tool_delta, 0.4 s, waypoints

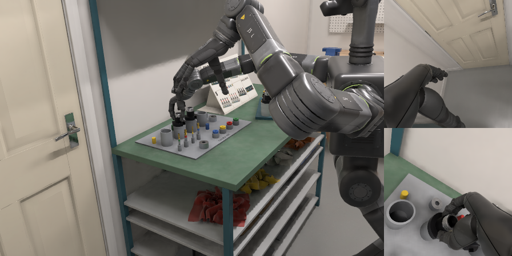R -95 559 1556, 0 100 0, -71 0 70, 29, tips 16 24 124, 24 67 125, 7 69 125, -10 41 57, -21 40 52. L 14 247 878, 0 100 0, 100 0 -3, 96, tips 15 12 123, 21 -106 124, 4 -106 125, -13 -107 122, -28 -104 102. Base. Camera 668, -2 37 93, 100 5 0

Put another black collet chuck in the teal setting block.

R499501473500500500485t504539483i497478492m499479491r499501499l500501499 L501500500 B500500500
